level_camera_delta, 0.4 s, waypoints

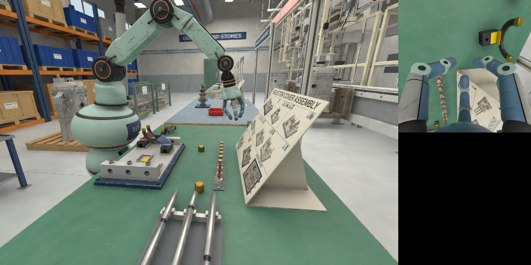R 176 197 900, 22 98 -1, 80 -18 -57, 34, tips 0 -25 147, 22 13 146, -21 12 146. Base. Camera 1120, 0 29 96, 100 2 0

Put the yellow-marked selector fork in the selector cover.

R501501499500500500499t500500500i500499500m500499500 B515483500
